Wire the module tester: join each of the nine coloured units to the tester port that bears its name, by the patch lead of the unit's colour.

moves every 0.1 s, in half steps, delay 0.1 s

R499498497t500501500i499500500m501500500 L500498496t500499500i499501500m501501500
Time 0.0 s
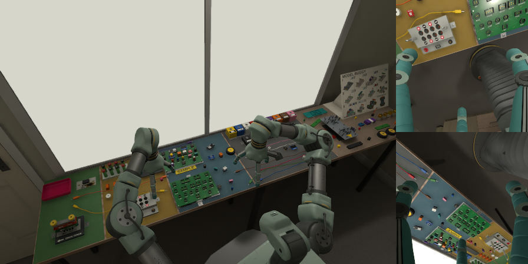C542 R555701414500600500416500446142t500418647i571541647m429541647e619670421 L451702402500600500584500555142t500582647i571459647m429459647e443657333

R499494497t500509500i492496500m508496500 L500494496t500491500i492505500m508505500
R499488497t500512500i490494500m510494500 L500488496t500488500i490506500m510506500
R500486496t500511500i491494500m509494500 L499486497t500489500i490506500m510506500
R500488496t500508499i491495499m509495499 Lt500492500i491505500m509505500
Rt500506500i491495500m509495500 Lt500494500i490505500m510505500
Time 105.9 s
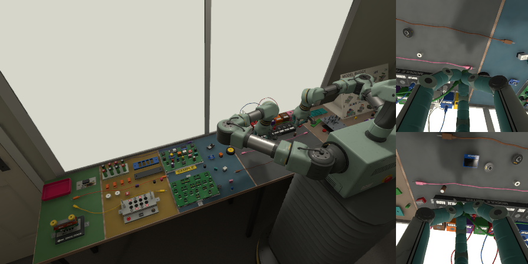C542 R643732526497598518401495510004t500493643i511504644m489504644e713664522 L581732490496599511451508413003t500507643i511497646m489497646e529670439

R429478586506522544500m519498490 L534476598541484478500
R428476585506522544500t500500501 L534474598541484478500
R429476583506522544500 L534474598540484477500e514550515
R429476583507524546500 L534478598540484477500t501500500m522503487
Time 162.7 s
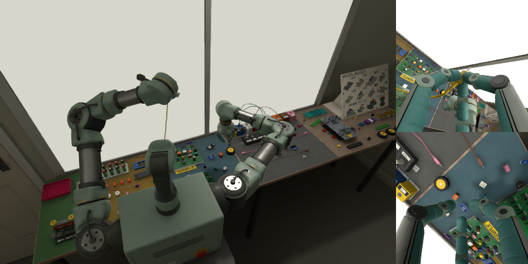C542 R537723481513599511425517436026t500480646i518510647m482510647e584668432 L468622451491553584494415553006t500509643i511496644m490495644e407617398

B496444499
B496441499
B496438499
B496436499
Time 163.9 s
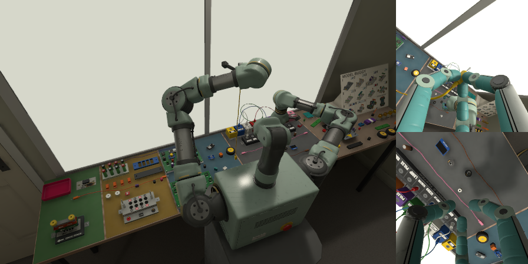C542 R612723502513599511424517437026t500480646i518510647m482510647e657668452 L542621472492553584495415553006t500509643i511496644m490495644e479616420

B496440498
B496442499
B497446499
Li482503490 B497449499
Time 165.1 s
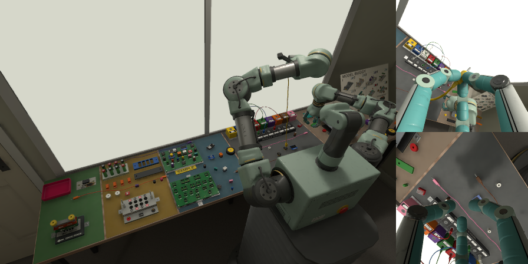C542 R664723516513599511424517437026t500480646i518510647m482510647e711668467 L594622487492553584495415553006t500509643i511496644m490495644e532616435

Lt501500500 B500493500
Lt501500500
Lt501500500
Lt501500500
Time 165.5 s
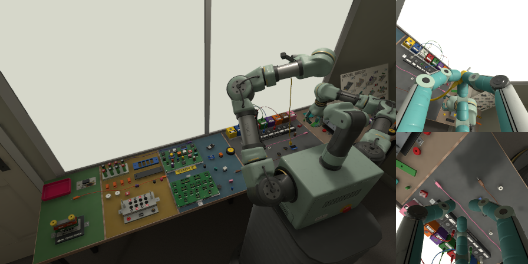C542 R666723517513599511424517438026t500480646i518510647m482510647e714668468 L596621487492553585495415553005t500509644i511496644m490495644e536616436

Lt501500500
Lt501500500
Lt501500500
Lt501500500
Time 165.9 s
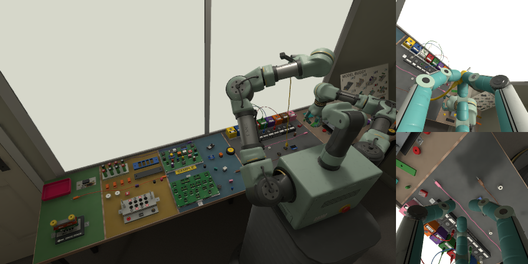C542 R666723517513599511424517437026t500480646i518510647m482510647e714668467 L596621487492553585495415553005t500509644i511496644m490495644e536616436

Lt501500500
Lt501500500
Lt501500500
Lt501500500
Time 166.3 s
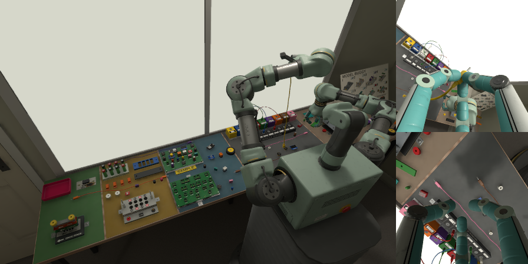C542 R666723517513599511424517438026t500480646i518510647m482510647e714668467 L596621487492553585495415553005t500509644i511496644m490495644e536616436

Lt501500500
Lt501500500
Lt501500500
Lt501500500
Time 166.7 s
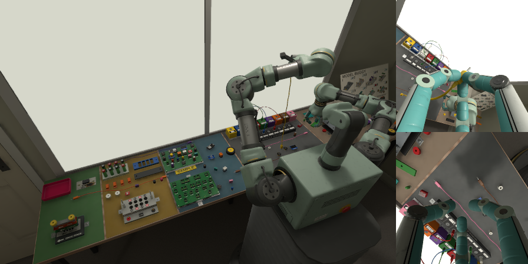C542 R666723517513599511424517437026t500480646i518510647m482510647e714668467 L596621487492553585495415553005t500509644i511496644m490495644e536616436

Lt501500500
Lt501500500
L498498496t501500500
L498498499t501500500
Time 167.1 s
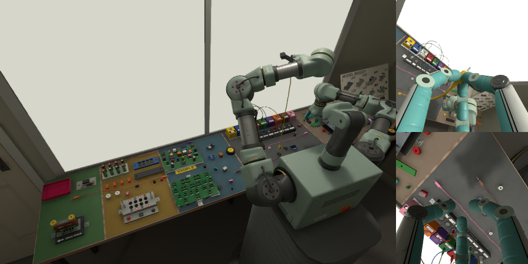C542 R666723517513599511424517438026t500480646i518510647m482510647e714668467 L596621487492553585495415553005t500509644i511496644m490495644e536616436

L499500502t501500500i481502490
L500504507t501500500
L502508515t501500500
L503514523t501500500
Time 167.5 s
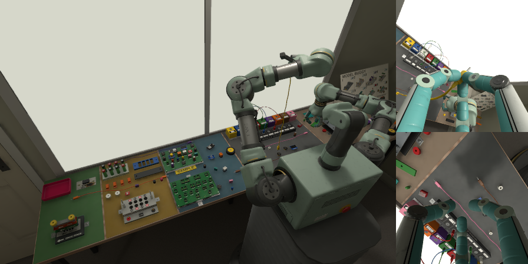C542 R666723517513599511424517438026t500480646i518510647m482510647e714668467 L596622488492553585495415553005t500509644i511496644m490495644e536617437

L504520528t501500500
L505528531t501500500
L505536534t501500500
L505544534t501500500
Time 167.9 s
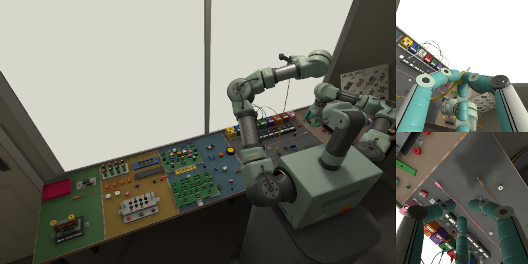C542 R666723517513599511424517438026t500480646i518510647m482510647e714668467 L597626494492553584495415553005t500509644i511496644m490495644e538622440

L503552534500498500500t501500500e512564535
L501560533t501500500e510568534
L496568530500496500500t501500500e506570532
L491574527500494500500t501500500e497572528
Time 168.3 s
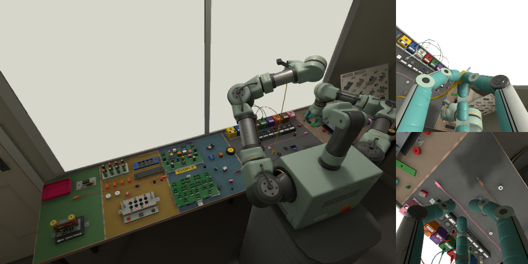C542 R666723517513599511424517437026t500480646i518510647m482510647e714668467 L598635500492553584495415553005t500509644i511496644m490495644e539630445

L480576521499492497500t501500500
L472578516499492497500t501500500
L459576506499492497500t501500500
L451576496497492498500t501500500
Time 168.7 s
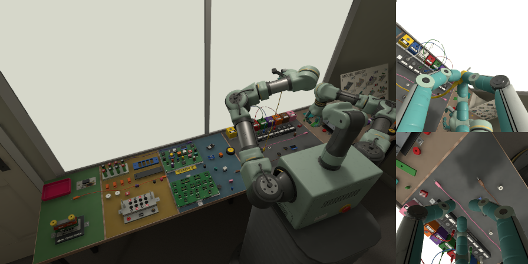C542 R666723517513599511424517437026t500480646i518510647m482510647e714668467 L595648504489554584492416553005t500509644i511496644m490495644e537640449

L438572483497488498500t501500500
L427568474496486495500t501500500e440528492
L416562465496482495500t501500500e432518485
L408556458494480494500t501500500e426512479
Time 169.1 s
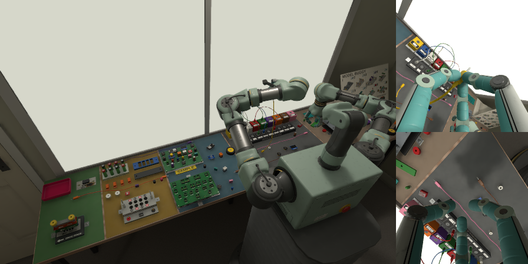C542 R666723517513599511424517437026t500480646i518510647m482510647e714668467 L585660502484555582487416553005t500509644i511496644m490495644e529645448

L400552453494480494500t500494496i486506492m513506492
L393548449494480494500
L388546446494480494500t500495497
L382544445494480494500t500497499i485504492m514504493e403512451
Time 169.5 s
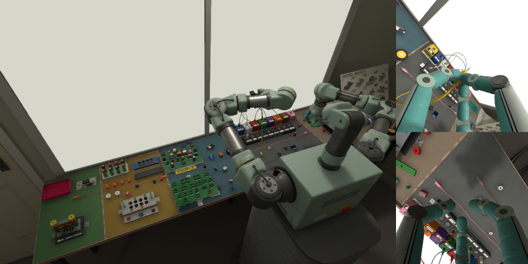C542 R666723517513599511424517437026t500480646i518510647m482510647e714668467 L569669495478558578478419554003t500506642i511497644m489497644e515646444

L380546444492478493500t500498499e406516447
L380550444492478493500e408526444
L384554444491474492500m515504492e418520443
L386558445491468492500e425520443
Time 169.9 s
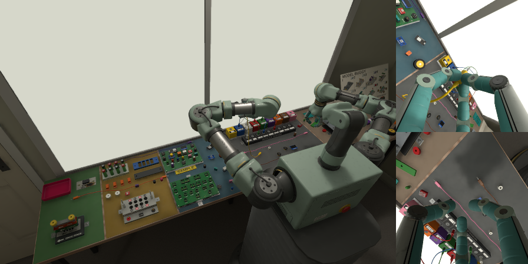C542 R666723517513599511424517437026t500480646i518510647m482510647e714668467 L549677487471562573469421554003t500506642i511497644m489497644e499647435

L389562447489464491500i484503492m515503492e433522445
L394568447489462491500
L400574449489462491500t500498499
L403580451490462489500
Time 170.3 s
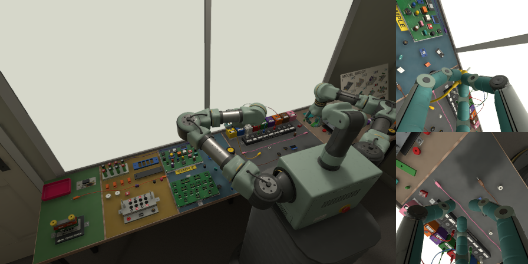C542 R666723517513599511424517437026t500480646i518510647m482510647e714668467 L531688478461567563455426550003t500506642i511497644m489497644e487650425

L409584454488460488500
L412588456488458488500m516503492
R491500495 L416588456487456487500e466548463
R479504492501502498500 L421590457487454487500e470556468
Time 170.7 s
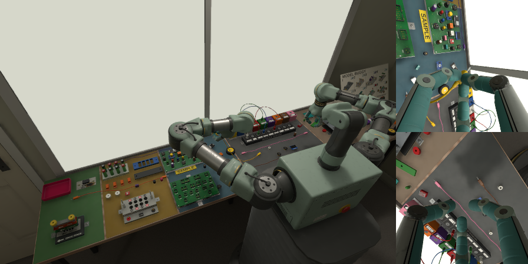C542 R666723517513599511424517438026t500480646i518510647m482510647e714668467 L516703471453573549440433543003t500506642i511497644m489497644e479655418

R457512483502504497500 L426588460487452487500i483502491
R430518476504508493500 L431586463488452488500m516502491
R405526468505510491500 L436582466488454488500
R387534462506512490500 L443578468488454488500t500499500
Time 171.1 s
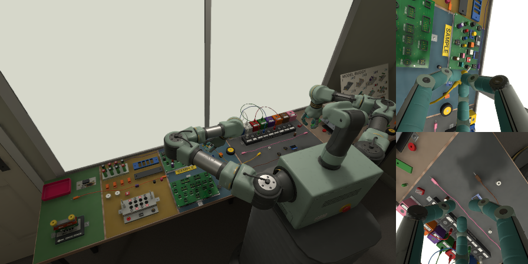C542 R659726515515598512422519440026t500480646i518510647m482510647e711668470 L504717464448580530425440529003t500506642i511497644m489497644e474663412

R378534459506512490500 L449568472488456488500
R373538458507514488500 L457562474489458487500m517502491
R372538457507514488500 L462554477490464489500
R372538457507514488500 L468548480494474491500
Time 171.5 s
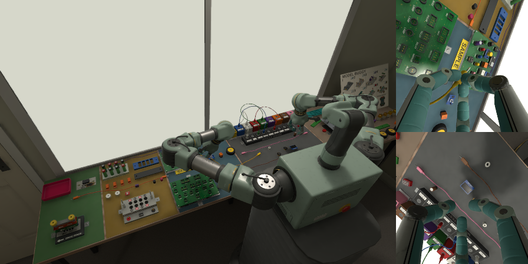C542 R639732509523596514420526446026t500480646i518510647m482510647e696668480 L495729460448585511416447513003t500506642i511497644m489496644e472668409

R373538456506514490500 L474540482496484495500
R374538457506514490500 L479532485i482502491
R400530465505512491500 L484522488
R438516479 Lt499500500
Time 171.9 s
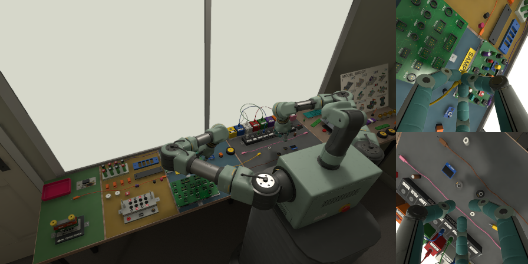C542 R618739502530594515418534454026t500480646i518510647m482510647e672668488 L491736457450587504414450506003t500506642i511497644m489496644e471673406

R476504490
L504496498
hold
Li482502490m518503490
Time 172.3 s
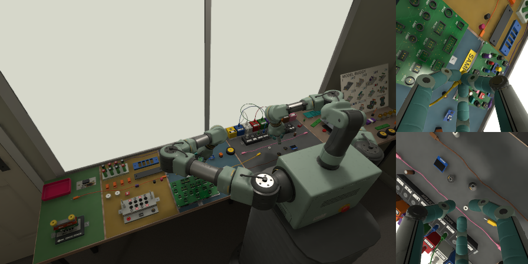C542 R613740500532593515418536456026t500480646i518510647m482510647e662668490 L490738456450587504414450506003t500507642i511496644m489496644e470674405

hold
R501498498 Lt500501500
L503496499m518502490
L504496500
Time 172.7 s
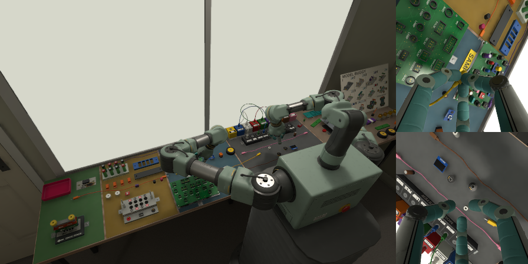C542 R613740501532594515417535456026t500480646i518510647m482510647e662668490 L490738456450587504414450506004t500507642i511496644m489496644e470674405

hold
Lt500500501
hold
hold
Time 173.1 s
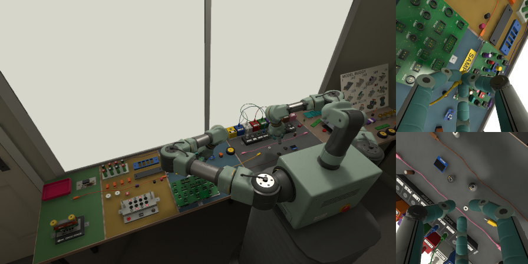C542 R613740501532594515417535456026t500480646i518510647m482510647e663668490 L490738457450587504414450506004t500507642i511496644m489496644e471674406

hold
R462510486504504498500e447516503 L499502497
R422524474504508493500 L498506496t500501500
R385536463506512490500 L496508495
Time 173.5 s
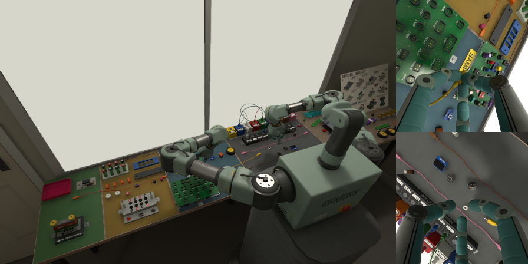C542 R611741500532593516417536457026t500480646i518510647m482510647e662668490 L490738457450587504414450506004t500507643i511496644m489496644e471674406

R373538458506514490500
R379534460508514491500
R396532463507512492500 L500498496i481502490
R422524471506508494500
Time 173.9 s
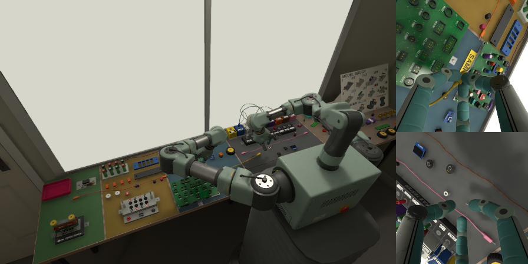C542 R591747494540590516417543465026t500480646i518510647m482510647e637671489 L489739456450587504414450507004t500508643i511496644m489496644e470675405

R445518478502506497500
R470508489501504498500 Li482502490
hold
Lt500501501
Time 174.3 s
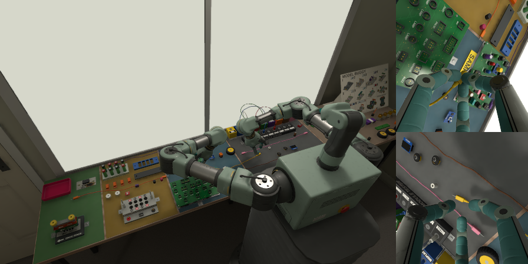C542 R581751491543589516417545468026t500480646i518510647m482510647e623673485 L489739456450587504414450506004t500508643i511496644m489496644e470675405

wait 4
R503498499 L504496498
hold
hold
R505498499
hold
R504498498
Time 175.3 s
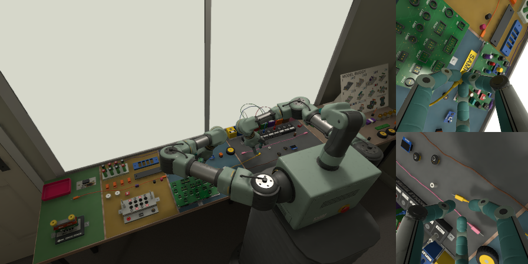C542 R581751491543589516417545469026t500480646i518510647m482510647e622673485 L489739456450587504414450506005t500509643i511497644m489496644e470675405

hold
R503500499501498498500
R502504501501494498500
R501512503502488497500
R501520505503480495500e491532495
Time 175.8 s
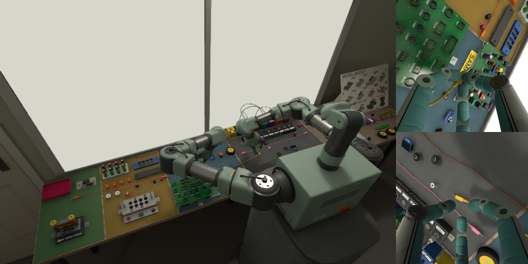C542 R581751491543589516417546468026t500480646i518510647m482510647e622673484 L489739456450587504414450506005t500509643i511497644m489496644e470675405

R500526507505476491500e486538492
R501528510505472491500e491544492
R499526509505474491500e489536491
R500520507504480493500
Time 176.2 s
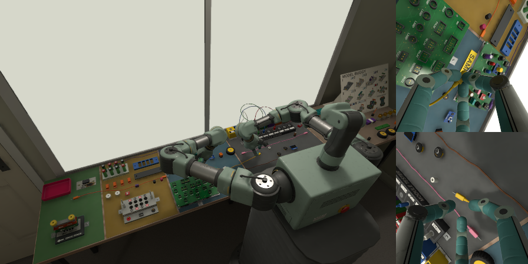C542 R581755493544587523424550459026t500480646i518510647m482510647e621678484 L489739456450587504414450506005t500509643i511497644m489496644e470675405

R502512504503486495500
hold
R503500499
hold
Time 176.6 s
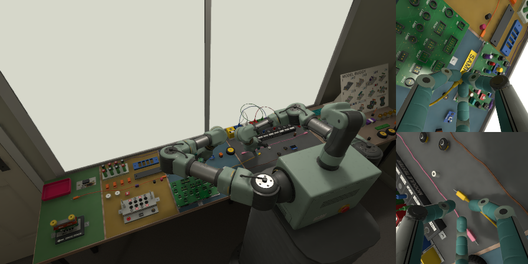C542 R581758494545585529430553453026t500480646i518510647m482510647e620681483 L489739456450587504414450506005t500509643i511497644m489496644e470675405

hold
R506502501504500498500
R511508505506500494500
R522518511510500487500
R527524514512500484500 Lm518501490
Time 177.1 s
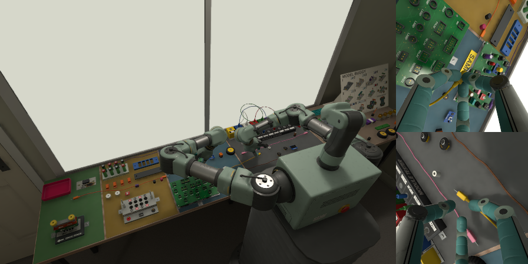C542 R581759494545584531430555453026t500480646i518510647m482510647e619682483 L489739456450587504414450506005t500509643i511497644m489496644e470675405

R528528515512498484500
R525528513511498486500 Lt500499500
R518528509
R511528505
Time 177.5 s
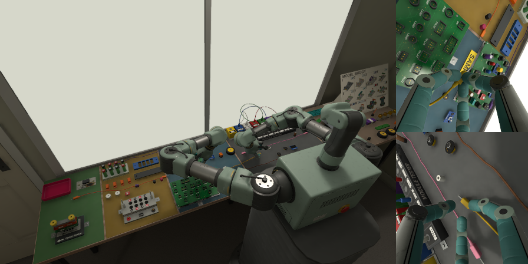C542 R585763497552577536436563457026t500480646i518510647m482510647e617685481 L489739456450587504414450506005t500509643i511496644m489496644e470675405

R509528501501500498500 Lm518502491
R507524500
R505516499
R503508499 Li481502490m518502490
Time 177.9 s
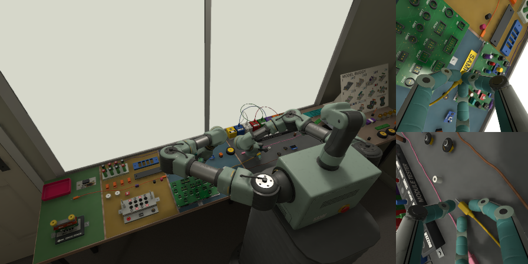C542 R587768498554576537437566458026t500480646i518510647m482510647e617689480 L489739456450587504414450506004t500508643i511496644m489496644e470675405

hold
Ri500503501m500503501
Ri500504501 Li482501491
Rt500503500i497502501m503502501
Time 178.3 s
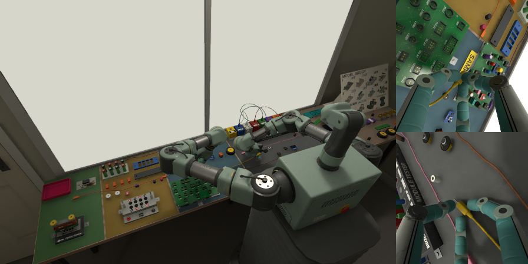C542 R587769498554575537438566458024t500480646i518507646m482508646e616690480 L489739456450587504414450506004t500508643i511496644m489496644e470675405

Rt500508501i493499501m506499501
Rt500503499i495500499m505500499
R505502499t500508496i488496495m511496495
Rt500513493i482492490m518492490
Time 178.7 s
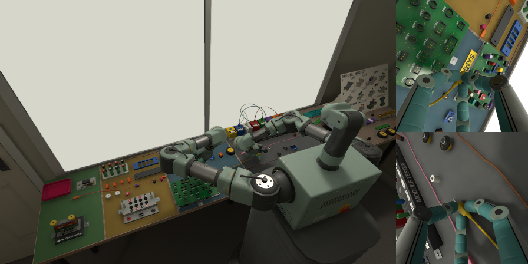C542 R587769498554575537438566457013t500485646i513505646m487505645e616690480 L489739456450587504414450507004t500508643i511496644m489496644e470675405

Rt500513494
hold
Rt500506498i483494491m516495492
hold
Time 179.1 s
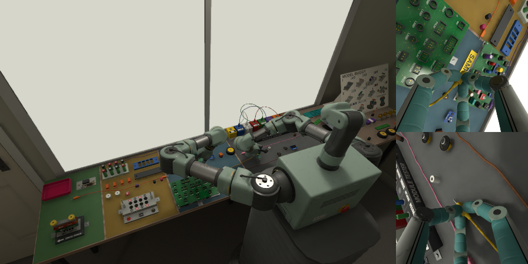C542 R587769498554575537438566458005t500492643i511503645m489503644e617690480 L489739456450587504414450506004t500508643i511496644m489496644e470675405

hold
Rm517495491
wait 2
Lm518501491
Ri482495490m517496491
R503488499498500503500
R502474497496500507500
